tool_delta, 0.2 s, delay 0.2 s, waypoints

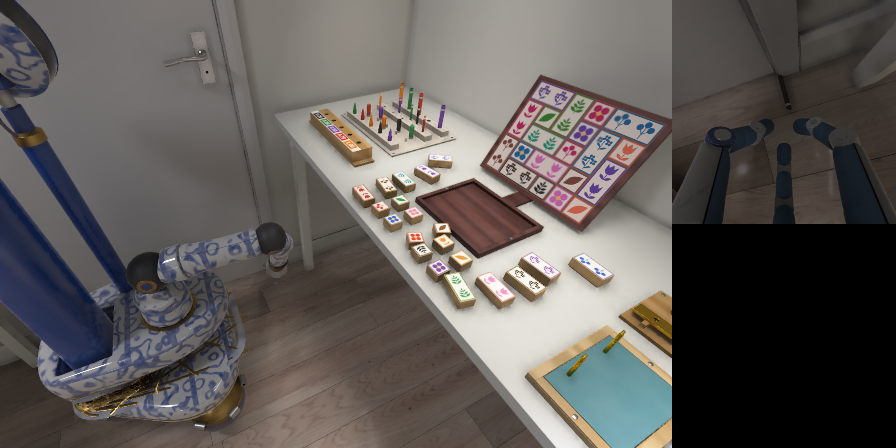R -292 1175 1034, -22 84 50, 87 40 -28, 27, tips 0 -22 147, 18 10 147, -18 11 147. Base. Camera 1312, -1 65 76, 100 2 0

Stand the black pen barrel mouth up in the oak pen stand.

R500508528509506535500t500500500i500500500m500500500 B499500500
